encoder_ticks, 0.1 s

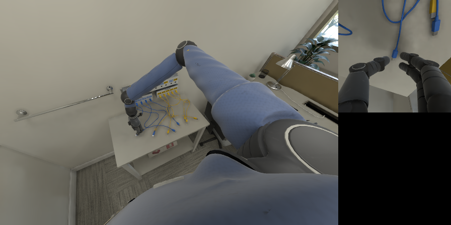R joints 86 19 -122 97 -53 -4 -37, 686 -10 70, -4 9 -99, -92 -40 0, 24, tips 0 -24 177, 15 23 178, -15 23 179. Torso joints 892. Base. Head -27 51. Camera 127 -38 922, 56 -28 -78, -45 -89 0
3029,2265,661,3146,1446,2004,1623,24,0,-24,177,15,23,178,-15,23,179,892,0,0,2048,1742,2628

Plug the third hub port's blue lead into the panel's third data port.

3016,2287,654,3195,1490,1895,1640,14,0,-19,177,15,18,178,-15,17,179,892,0,0,2048,1742,2628
